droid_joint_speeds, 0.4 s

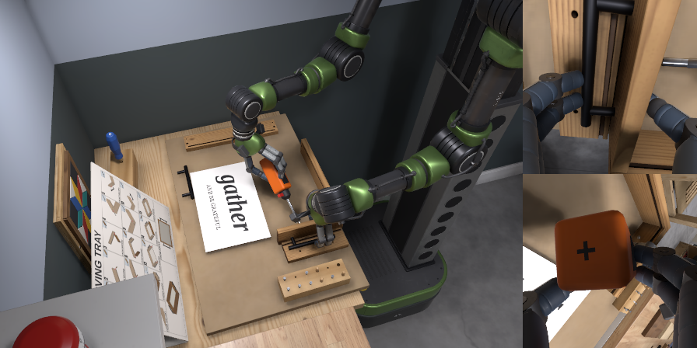R joints -21 20 80 3 -93 -121, 502 35 989, -44 46 -77, -67 40 63, 37, tips 0 -25 144, 12 27 146, -12 30 147. L joints 8 -6 98 40 -96 86, 424 202 900, 0 1 -100, 2 -100 -1, 45, tips 0 30 145, 12 -31 145, -12 -32 146. Torso joints 784. Base. Camera 734 798 1951, -16 -62 -77, -96 28 -3

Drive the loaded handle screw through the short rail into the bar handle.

[0.12, 0.28, -0.45, 0.25, -0.08, 0.50, 0.84, 0.000, 0.000, 0.000, 0.000, -0.005, -0.001, 0.000, 0.000, 0.000, 0.00, 0.00, 0.00, 0.00, -0.01, 0.00, 0.76, 0.000, -0.003, -0.003, 0.000, -0.003, 0.003, 0.000, -0.002, 0.003, 0.000, 0.000, 0.000, 0.000]
